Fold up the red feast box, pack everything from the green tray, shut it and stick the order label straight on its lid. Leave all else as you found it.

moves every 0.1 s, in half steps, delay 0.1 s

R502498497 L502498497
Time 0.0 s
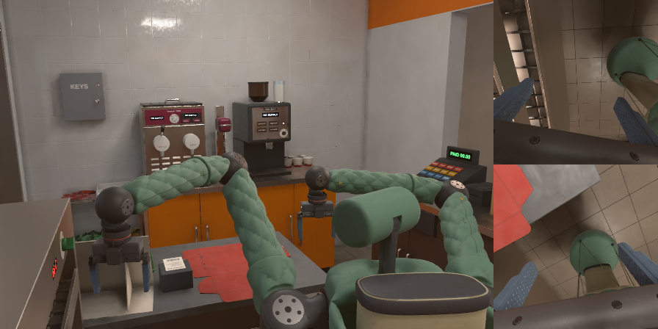C512 R561645599500600500600500503110e684610607 L422631481500600500600500503110e486577586

R502494497 L502494497
R502488497e498500503 L502488497e509504511
R503482499e498492503 L502480497e509496511
R503474499e498482503 L502474497e508486513
R502466497e498476503 L504466498e508480513
R502458497e498468503 L503458499e508474513
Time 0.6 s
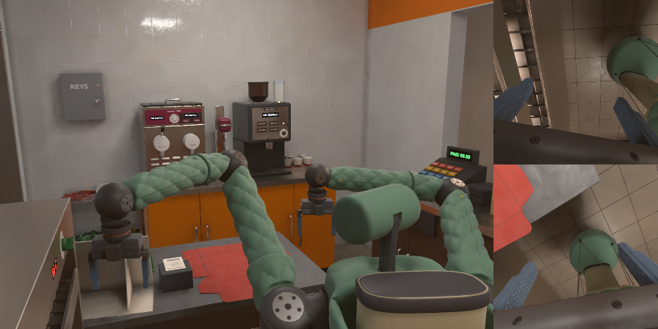C512 R561642600500600500600500503110e684607607 L422628480500600500600500503110e486574586

R502452497e498464503 L501452498e508470513
R501444498e498460503 L501444498e509466511
R502444497e496460502 L502444497e509464511
R502448497e498460503 L502448497e509466511
R504452498e498464503 L502452497e508468513
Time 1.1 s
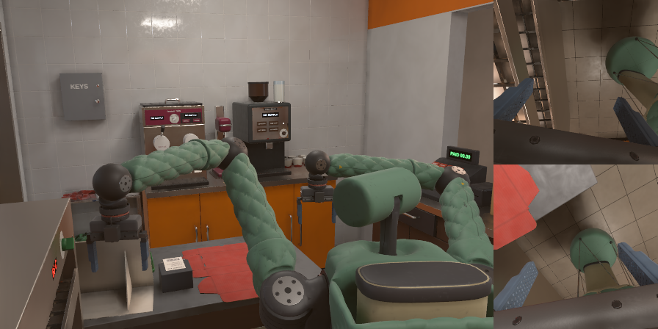C512 R561630599500600500600500503110e684596607 L422616481500600500600500503110e487562586

R503454499e498464503 L502454497e508468513
R501454498e498464503 L502454497e508468513
R502454497e498464503 L504452498e509468511
R502454497e498464503 L504454498e508470513
R504454498e498464503 L502454497e508470513
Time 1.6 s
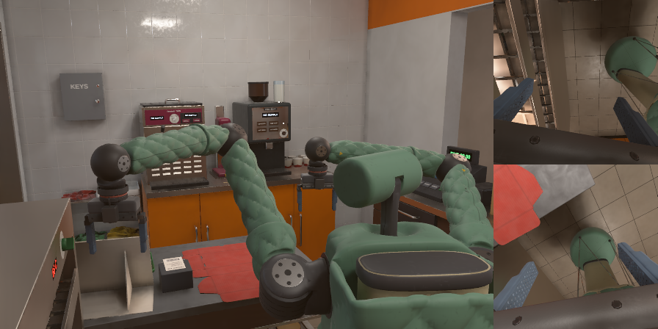C512 R561619599500600500600500503110e684585607 L422605480500600500600500503110e487551585

R502456497e498466503 L502456497e508470513
R502454497e498466503 L501454498e508470513
R502456497e497466505 L502456497e508470513
R504454498e498466503 L502454497e508470513
R502454497e498464503 L502454497e508470513
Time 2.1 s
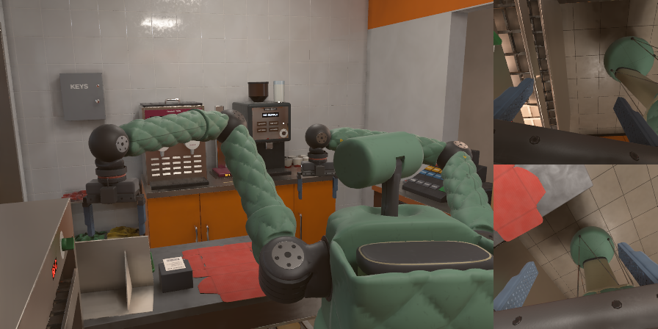C512 R561607599500600500600500503110e684573607 L422593481500600500600500503110e486540585

R502454497e498464503 L504454498e510470514
R502454497e497464505 L504454498e510470514
R501450498e498462503 L502450497e511468512
R501454498e498464503 L502454497e508470513
R502458497e498468503 L502456497e508472513
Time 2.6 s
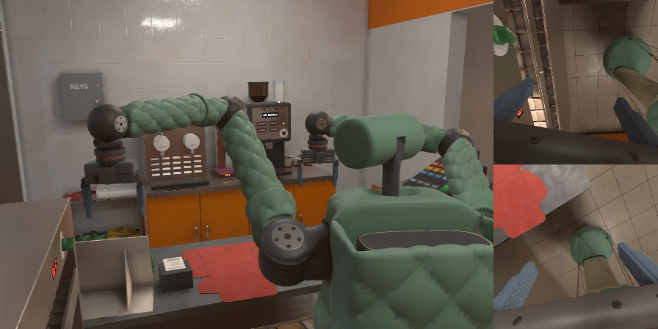C512 R561595599500600500600500503110e684562607 L422581481500600500600500503110e487528585

R504456498e499468504 L502456497e510470514
R504454498e498466503 L502454497e510470514
R502454497e498464503 L504454498e510470514
R502454497e497464505 L504452498e510470514
R502454497e497464505 L502454497e508470513
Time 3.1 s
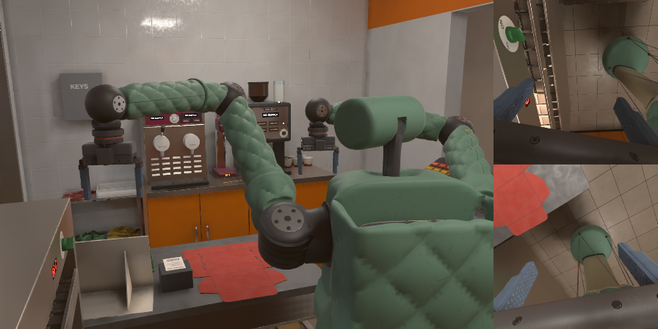C512 R561585599500600500600500503110e684551607 L422571481500600500600500503110e487517585

R502452497e498464503 L502452497e508468513
R502452497e498462503 L502452497e510468514
R502454497e498466503 L502454497e510470514
R504454498e498464503 L502454497e510470514
R504456498e498466503 L502454497e510472514
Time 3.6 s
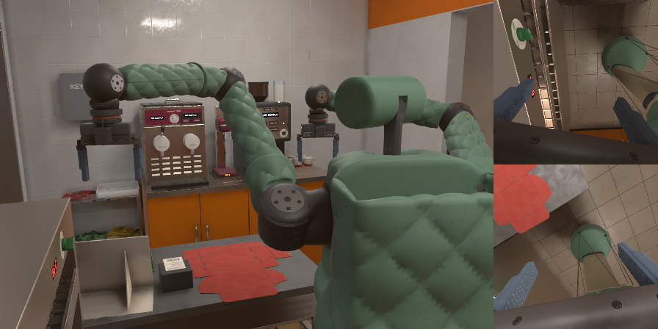C512 R561573599500600500600500503110e684539607 L422559481500600500600500503110e486506585

R504458498e498468503 L504456498e510474514
R502462497e497470505 L504462498e509474516
R502470497e498474506 L502470497e509478516
R502480497e497486505 L502480497e507490515
R502486497 L502486497
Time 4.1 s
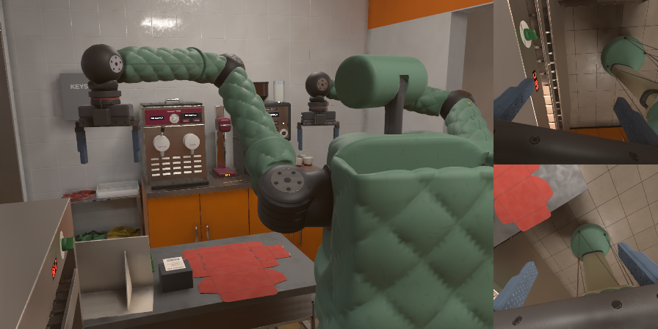C512 R561564599500600500600500503110e685529607 L422550481500600500600500503110e486495585

hold
hold
hold
hold
hold
B501498502
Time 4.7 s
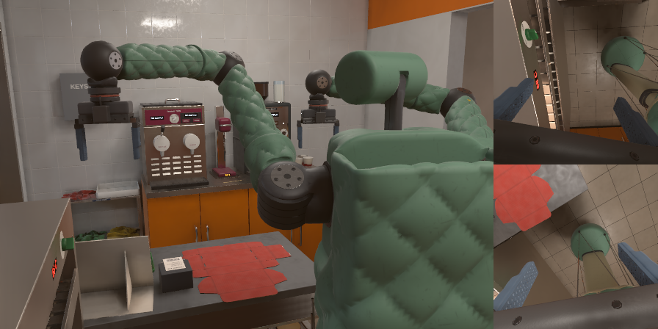C512 R561563599500600500600500503110e685528607 L422549481500600500600500503110e486494585

B502495504
B504490508
B506486511
B508482515
B510478517
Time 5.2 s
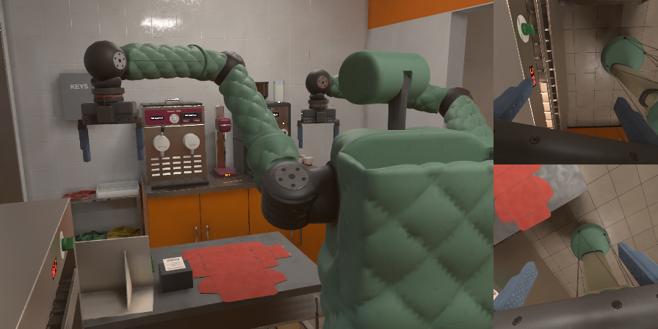C512 R562563601500600500600500506110e686528611 L426549478500600500600500506110e488494585

B512474521
B514470524
B515467527
B517463530
B519459533
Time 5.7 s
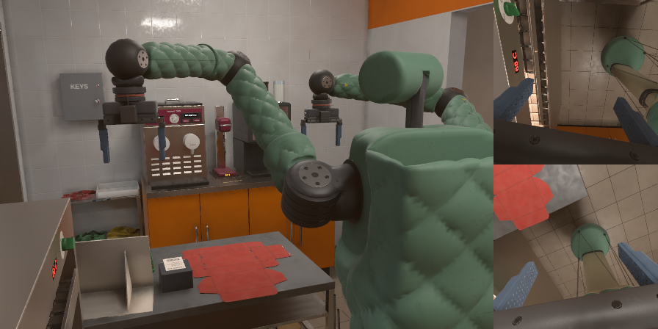C512 R565563605500600500599500513110e687528625 L438548474500600500599500513110e492494584

L507496497 B520457535
B522453538
B524449541
B525446543
B526445545
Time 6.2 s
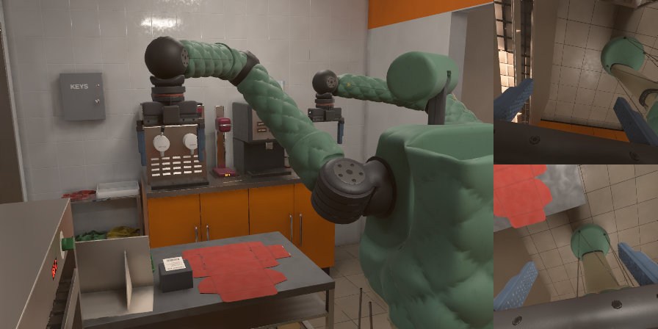C512 R569562615500600500596500527110e688528649 L464549466500600500596500527110e500494583

B528442547
B530439550
B531437552
L504496501 B531436553
B532434553
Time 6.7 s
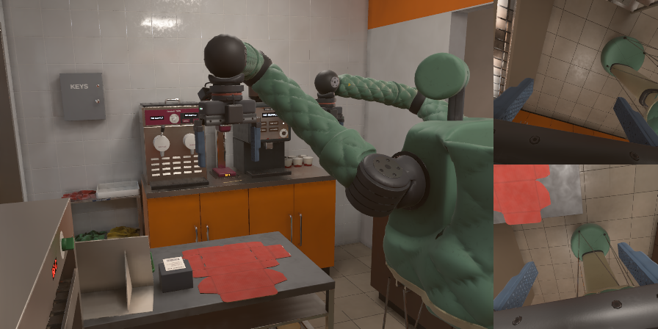C512 R573563627500600500590500544110e684528681 L495549462500600500590500544110e510494584

B532433554
B533432556
B535429558
B536428559
B535428559
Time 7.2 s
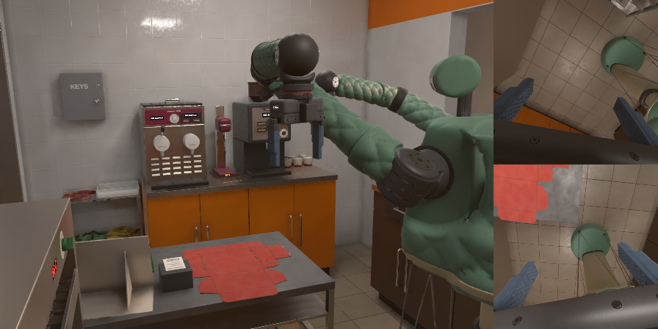C512 R575562639500600500581500559110e672528716 L527549463500600500581500559110e521494586

B535429558
B536427559
B536427560
B535428559
B534430557
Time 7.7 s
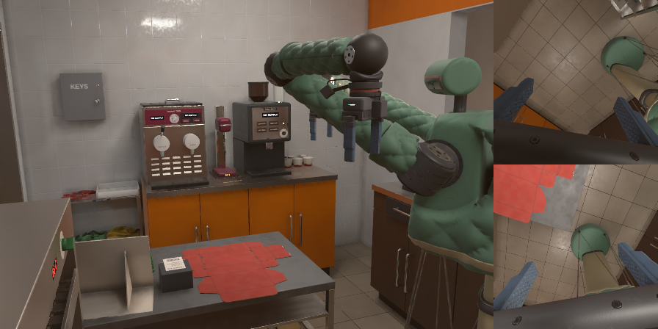C512 R574563656500600500565500576110e653528750 L568548474500600500565500576110e532494591

B535430557
B534431557
B533433555
B532434554
B532434554
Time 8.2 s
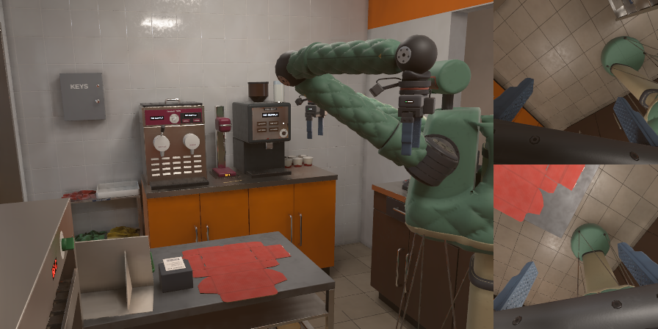C512 R570563669500600500550500587110e628528778 L598548489500600500550500587110e542494598

B531437552
B530438550
B529440549
B527443546
B526447543
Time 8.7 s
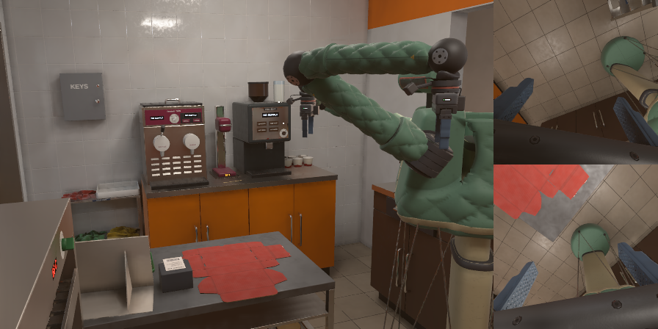C512 R564562681500600500533500594110e601528799 L624549509500600500533500594110e550494606

B524449541
B522452539
B521455537
B520459534
B518461531
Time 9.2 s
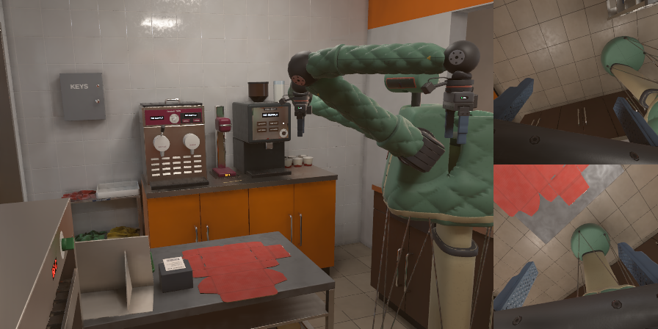C512 R557562690500600500518500598110e577528811 L644549529500600500518500598110e554494613

B515466527
B514470525
B513473522
B510478518
B508481516
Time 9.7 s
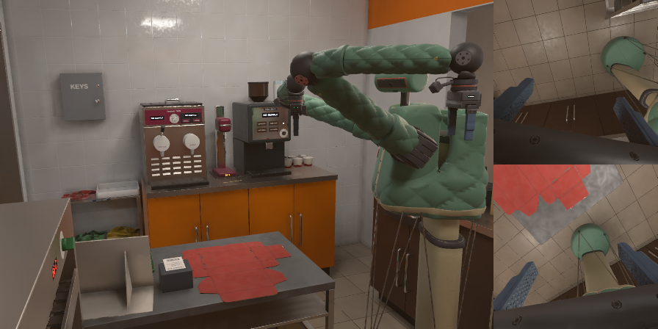C512 R552563695500600500509500600110e561528818 L653548543500600500509500600110e557494618

B507485512
B505489508
B503493505
hold
hold
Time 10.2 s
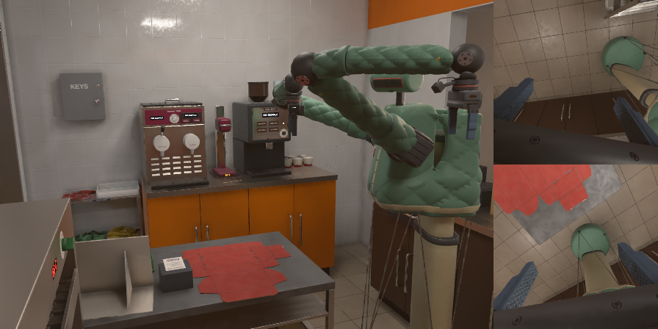C512 R550563697500600500506500600110e553528820 L657549548500600500505500600110e558494620

hold
R503498502
B500498502
B501495504
B501491508
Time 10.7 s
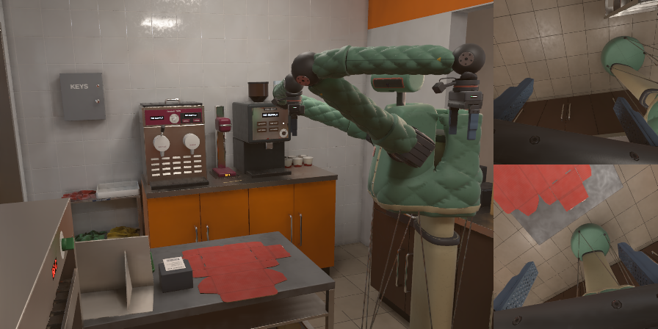C512 R550563696500600500505500600110e553528820 L657549548500600500505500600110e558494621

B502488510
B502484514
B503481517
B503478519
B504475522
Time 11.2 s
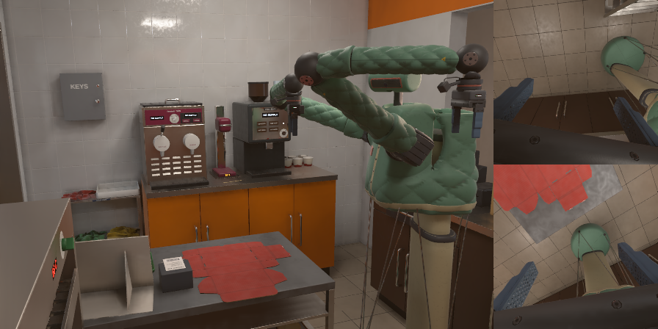C512 R550563698500600500501500600110e548528822 L664548555500600500500500600110e561494623

B504471525
B505468528
L503496507 B505465530
B506461534
B506459536
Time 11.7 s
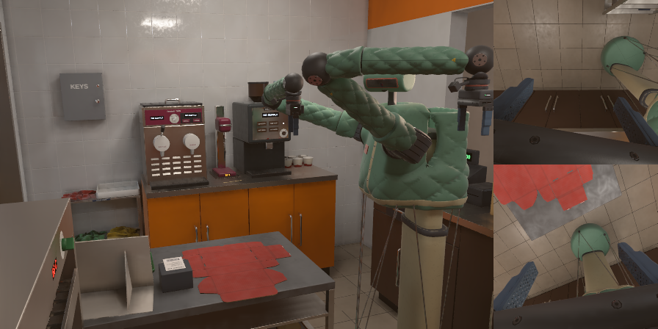C512 R550563701500600500491500600110e536528824 L677549570500600500491500600110e568494627

B507457538
B508454541
B508451544
B509448546
B509444548
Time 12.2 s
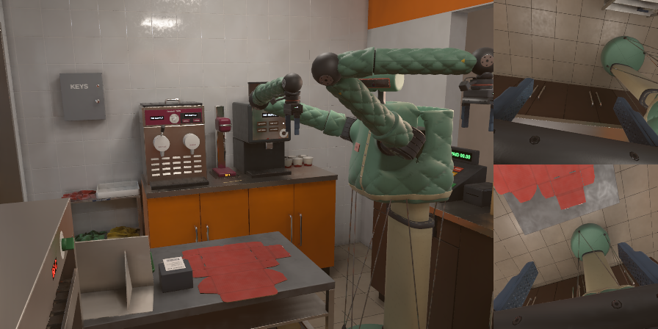C512 R549563705500600500476500597110e519528825 L694549594500600500476500597110e577494634

B510443549
B510442551
B511440554
B511438555
B511436556
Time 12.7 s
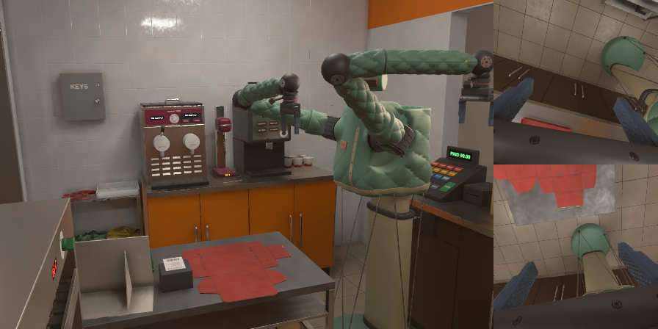C512 R547563711500600500459500591110e495528822 L710548628500600500459500591110e588494645

B511435557
B512432560
B513431561
B513430561
B513428563
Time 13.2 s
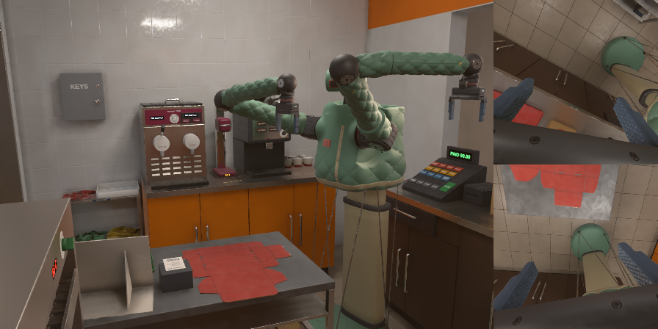C512 R544562716500600500441500580110e470528814 L721549669500600500440500580110e597494660

B513429562
B514426565
B514427565
B513426565
B513427564
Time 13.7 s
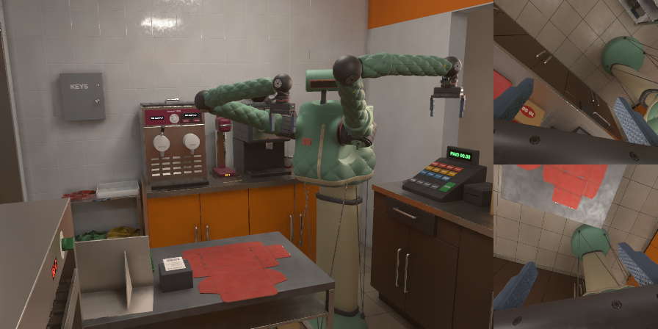C512 R540563720500600500424500565110e445528799 L722549716500600500424500565110e603494679

B514427564
B514427565
B513427565
B513427565
B514427564
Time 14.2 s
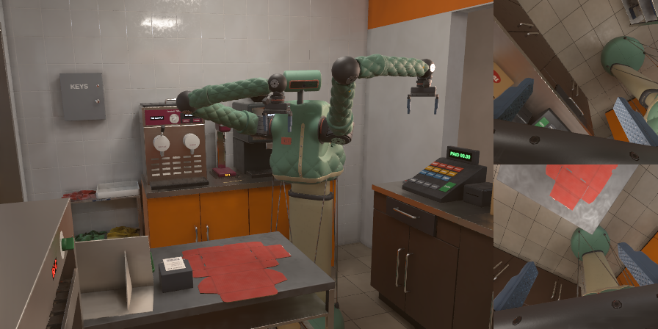C512 R534563724500600500411500546110e424528780 L713549761500600500411500545110e606494698

B513430561
B513430561
B513431561
B512433559
B511435558
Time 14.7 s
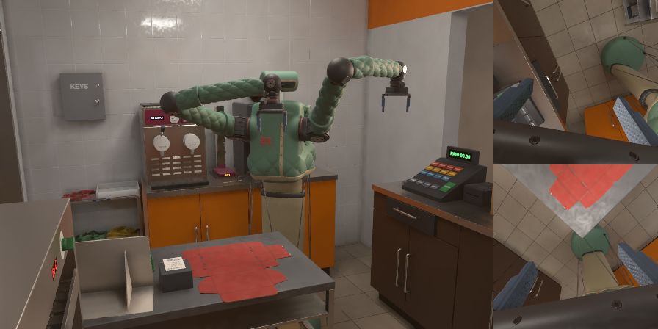C512 R528563726500600500404500527110e408528756 L696549798500600500404500527110e603494717

B511436557
B511438555
B511438553
B510442551
B510444549
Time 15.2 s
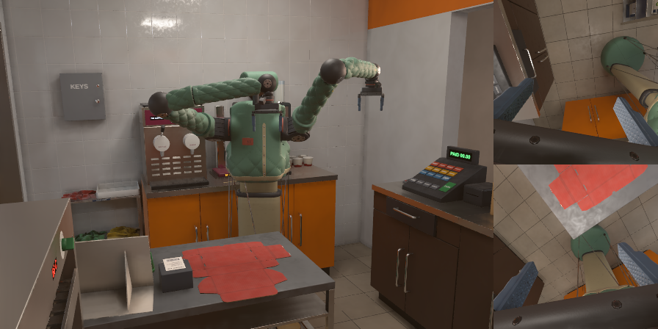C512 R522563727500600500400500505110e399528732 L670549834500600500400500505110e598494733

B510446548
B509449545
B508452542
B507454540
B507456538
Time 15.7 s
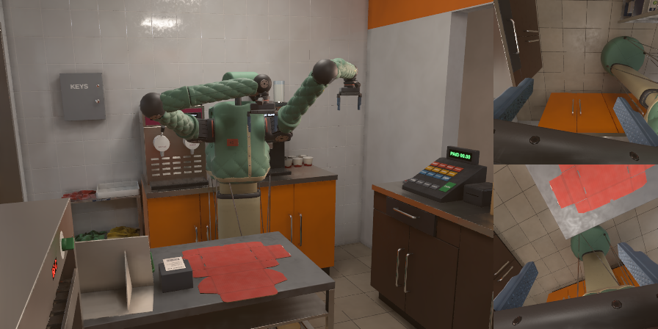C512 R517563727500600500401500489110e395528711 L645549856500600500401500489110e591494746

B506460535
B506463533
B505465531
B505468528
B504471525
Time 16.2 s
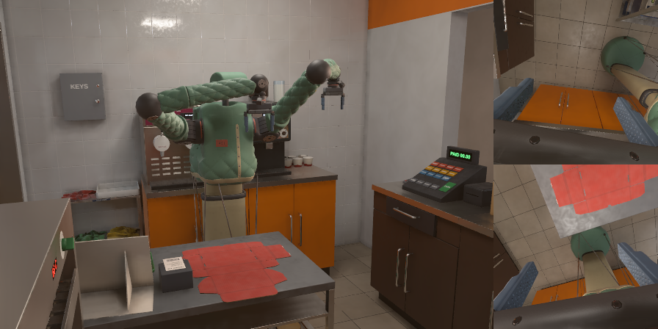C512 R513563726500600500403500477110e394528695 L625549870500600500403500477110e584494754

B504475522
B503479519
B503482516
B502485513
B502489510
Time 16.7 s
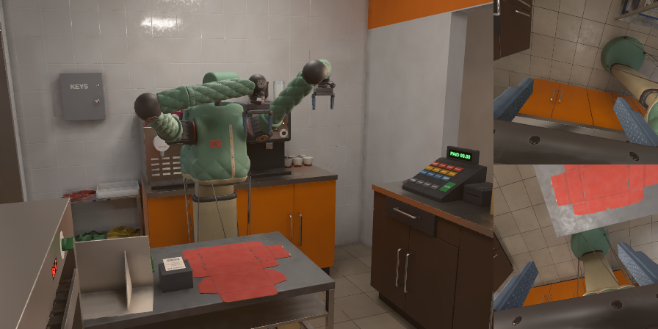C512 R512563726500600500404500470110e395528686 L614549877500600500404500470110e580494759

B501492507
hold
hold
hold
hold
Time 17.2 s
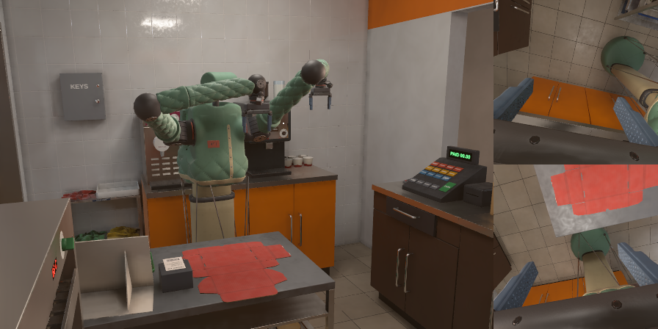C512 R511563725500600500405500468110e395528683 L610549879500600500405500468110e579494760

hold
hold
hold
R497514522521518495470 L481454499529490493470e461554430
R502530543540534491500 L467412499560478487500e445612382
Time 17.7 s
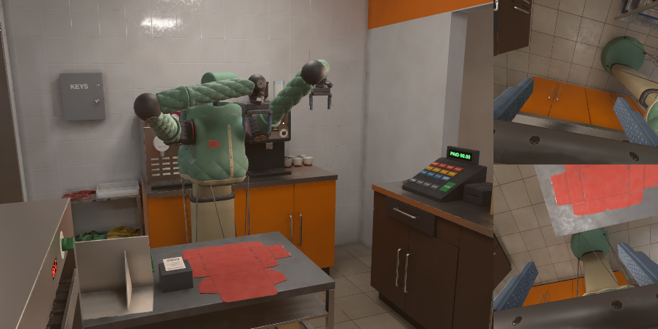C512 R511563725500600500405500468110e394528683 L610549879500600500405500468110e578494760

R501536544550542491500 L456390482575476483500e449660366
R502526540549544492500 L458394466573478482500e462680379
R506518541548544497500 L462400457571482481500
R510510546547542498500 L464404453567484480500
R509504543546542500500 L464410446565486479500
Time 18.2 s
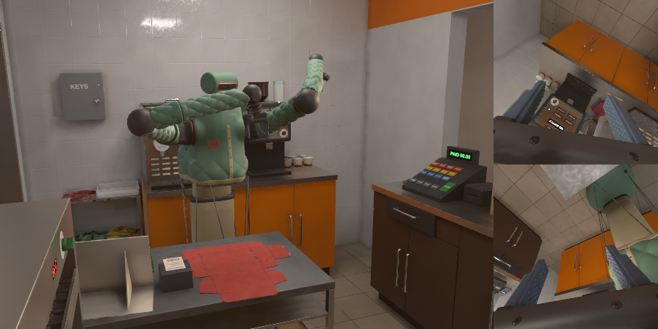C512 R512570735512592536401511506080e388543679 L601524872508583556414534461080e568527734

R510498538547544503500e468560493 L462414432566488478500
R510496528550544505500e469558496 L456418419566490478500
R512492518550544508500 L452424407565492476500
R512490511550544508500 L449430397564494474500
R513488506551544511500 L448436392564496474500
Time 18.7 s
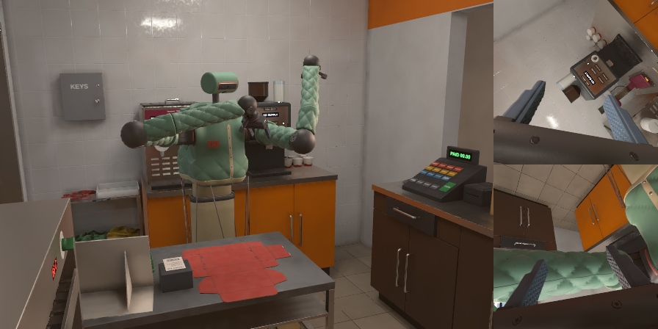C512 R516570743531569565413493548080e381556677 L590502851513532594429569487080e562573723

R516488501554546513500 L444442387565496472500
R521486495556548514500e461544504 L439446380566496470500
R521486483558552518500e457544507 L431452370571498467500
R523486474561552520500e454544507 L425458361573500465500
R522492461567554522500e450544509 L414468349575500462500
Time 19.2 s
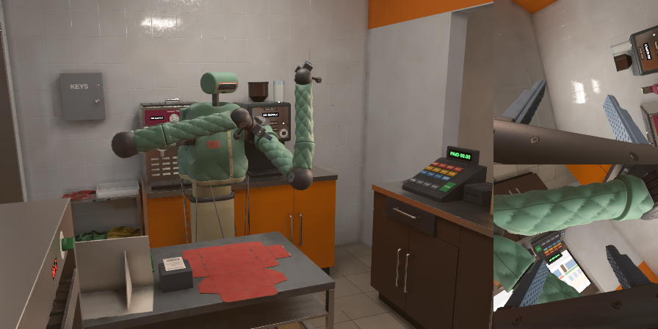C512 R521567740554540574443453567080e371566678 L575488818512470595450580532080e561618731

R520498450571554524500 L407478342577500458500
R517504436572556525500 L401490337578500457500
R515512428573556528500 L393504337578500457500
R512522423573554528500 L391520340575498457500
R505532419574552527500 L390536342575498454500
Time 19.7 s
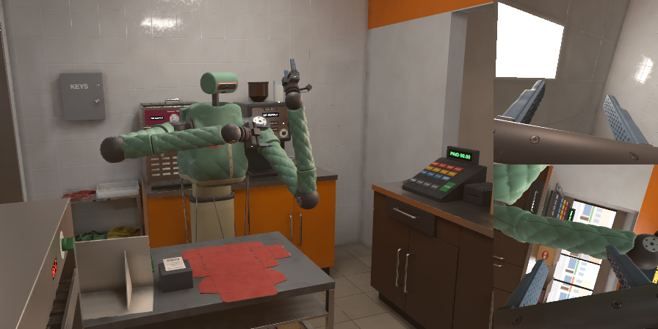C512 R525568727579514559483412544080e357571682 L553485781495421561474560576080e573651757

R497544413574552527500 L393554344575498454500
R491556407574554527500 L394570347575498454500
R482564410571552527500 L403586358571496457500
R472576410573554528500 L408602362571496457500
R461588412574554527500 L415620366571494457500
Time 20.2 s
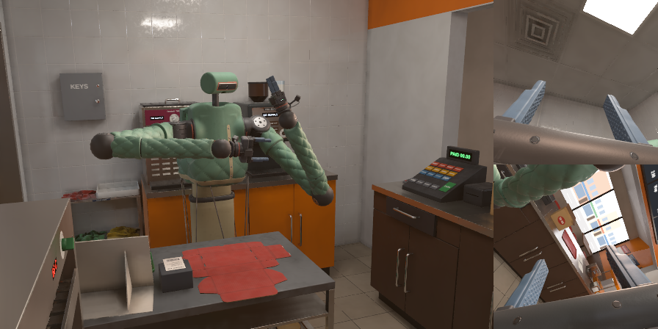C512 R524581704597508524513403480080e345568686 L526500742461408503487509599080e598656785

R453598417572554525500 L422632376569494455500
R442608426571554527500 L434646387569494455500
R430616432573556528500 L444660394571494457500
R422618447568556528500 L456666412569492460500
R414624456567558526500 L462678421569492460500
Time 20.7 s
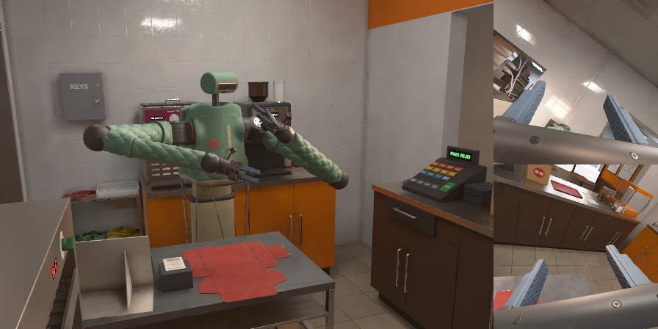C512 R511607683595528487506441420080e336560691 L508536711434441453477457587080e622639805

R407622470562556526500 L474682436569492460500e564376520
R399626481564556527500 L481692446569492460500e553378507
R396618496560554526500 L488692465568490462500e534398492
R393614507556554528500 L490692479568492462500e517426478
R423580510539538522500 L494636491549494471500e506454473
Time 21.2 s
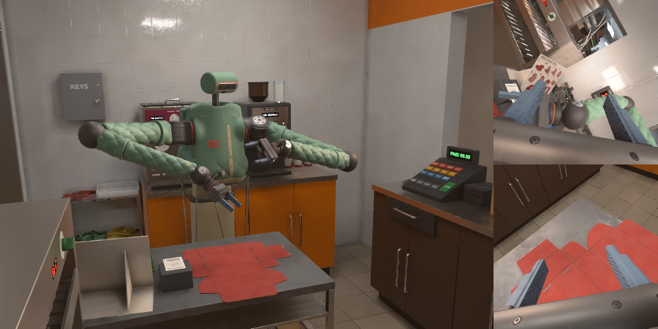C512 R484643675570564469464495407080e330558695 L501588694429507430450425543080e635615810

R464534507519518511500 L497562501e499476480
R495504504 L499510504e498490489
R502496504 Le497498493
hold
hold
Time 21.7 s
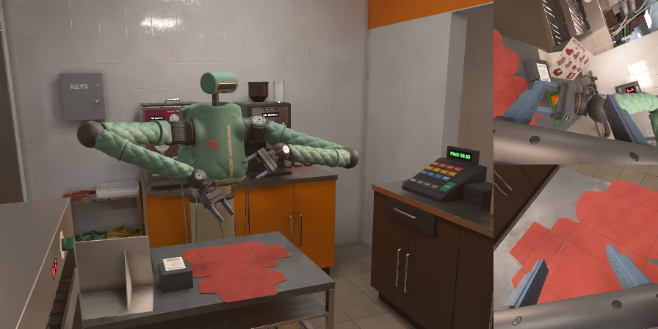C512 R476650676561573470452504412080e328557695 L501602693432525431442424530080e636610807

hold
hold
R501494503 L496494502
hold
hold
hold
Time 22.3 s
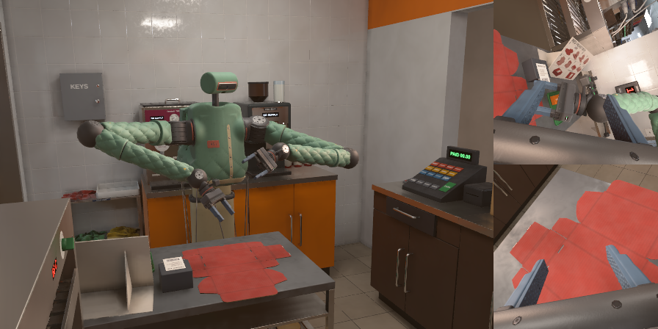C512 R477650676561573470452504412080e328556695 L500601693432525431442424530080e636610807

R457538517516520511500 L498576511527498485500
R416576530536538522500e483538508 L499656519552496470500
R397590541542546527500e473542511 L498696530565494462500
R401576541539544524500e478534511 L497682539562494460500
R408564546536540525500e477538513 L498670552560496459500
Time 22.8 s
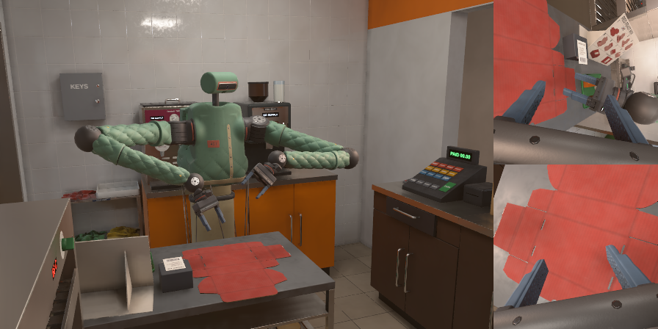C512 R464662680546585474434513426080e324562698 L501626696439553441430429508080e634609803

R414556548532536524500e478540514 L504652561555496458500
R424542547527530524500 L510626563547496460500
R428540548526530523500 L512616567544498460500e466512440
R438530545522526520500 L516596562539500461500e469504442
R442526542521524519500 L520584560535500463500e469504447
